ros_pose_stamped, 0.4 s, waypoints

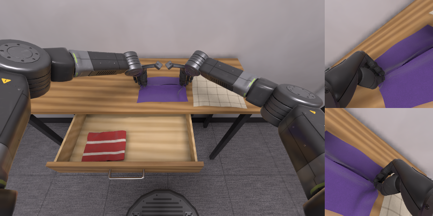R 656 -103 861, 1 5 -100, 100 1 1, 0, tips 15 40 123, 21 49 125, 5 50 124, -13 47 122, -28 49 109. L 655 93 861, 1 -5 -100, -100 -1 -1, 0, tips 16 -34 124, 22 -48 125, 3 -46 125, -13 -47 121, -28 -49 109. Base. Head 0 50. Camera 90 0 1379, 61 0 -79, 0 -100 0
right_pose: {position: {x: 0.6564, y: -0.1029, z: 0.8610}, orientation: {x: -0.704, y: -0.709, z: -0.022, w: 0.016}}
right_gripper: {position: 0.0000}
right_thumb: {thumb_x: 0.0149, thumb_y: 0.0398, thumb_z: 0.1235}
right_index: {index_x: 0.0208, index_y: 0.0491, index_z: 0.1250}
right_middle: {middle_x: 0.0053, middle_y: 0.0500, middle_z: 0.1243}
right_ring: {ring_x: -0.0128, ring_y: 0.0467, ring_z: 0.1221}
right_little: {little_x: -0.0279, little_y: 0.0490, little_z: 0.1093}
left_pose: {position: {x: 0.6546, y: 0.0929, z: 0.8609}, orientation: {x: 0.710, y: -0.703, z: 0.022, w: 0.014}}
left_gripper: {position: 0.0000}
left_thumb: {thumb_x: 0.0158, thumb_y: -0.0342, thumb_z: 0.1242}
left_index: {index_x: 0.0218, index_y: -0.0475, index_z: 0.1248}
left_middle: {middle_x: 0.0026, middle_y: -0.0456, middle_z: 0.1251}
left_ring: {ring_x: -0.0125, ring_y: -0.0469, ring_z: 0.1214}
left_little: {little_x: -0.0279, little_y: -0.0489, little_z: 0.1094}
base: {forward: 0.0000, left: 0.0000, turn_left: 0.000}
head: {pan: 0.000, tilt: 0.872}

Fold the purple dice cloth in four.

right_pose: {position: {x: 0.6564, y: -0.1030, z: 0.8551}, orientation: {x: -0.704, y: -0.710, z: -0.022, w: 0.016}}
right_gripper: {position: 0.0003}
right_thumb: {thumb_x: 0.0188, thumb_y: 0.0671, thumb_z: 0.1098}
right_index: {index_x: 0.0194, index_y: 0.0333, index_z: 0.1175}
right_middle: {middle_x: 0.0051, middle_y: 0.0424, middle_z: 0.1202}
right_ring: {ring_x: -0.0128, ring_y: 0.0475, ring_z: 0.1220}
right_little: {little_x: -0.0278, little_y: 0.0498, little_z: 0.1092}
left_pose: {position: {x: 0.6542, y: 0.0929, z: 0.8544}, orientation: {x: 0.706, y: -0.707, z: 0.021, w: 0.015}}
left_thumb: {thumb_x: 0.0187, thumb_y: -0.0659, thumb_z: 0.1102}
left_index: {index_x: 0.0184, index_y: -0.0302, index_z: 0.1163}
left_middle: {middle_x: 0.0045, middle_y: -0.0379, middle_z: 0.1208}
left_ring: {ring_x: -0.0125, ring_y: -0.0473, ring_z: 0.1216}
left_little: {little_x: -0.0278, little_y: -0.0496, little_z: 0.1094}
base: {forward: 0.0000, left: -0.0006, turn_left: 0.000}
head: {pan: 0.014, tilt: 0.865}
